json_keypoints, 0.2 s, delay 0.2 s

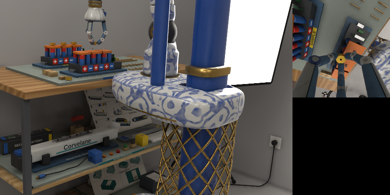R 417 48 1007, 1 -1 -100, -99 10 -1, 21, tips 0 -19 146, 15 9 146, -16 9 146. Base. Camera -907 1133 1186, 65 -72 -24, -73 -68 5
{"arm": {"points": [415.5, 50.0, 1126.7, 437.4, 46.3, 1007.1, 396.7, 50.5, 1006.5], "thumb": [0.0, -19.1, 146.3], "index": [15.2, 9.5, 146.2], "middle": [-16.3, 8.8, 146.0]}, "base": [0.0, 0.0, 0.000]}

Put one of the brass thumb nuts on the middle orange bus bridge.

{"arm": {"points": [382.5, 85.5, 1146.9, 396.1, 84.7, 1026.9, 369.6, 84.2, 1026.9], "thumb": [0.0, -11.2, 143.2], "index": [4.7, 3.4, 141.3], "middle": [-6.1, 3.1, 141.0]}, "base": [0.0, 0.1, 0.000]}
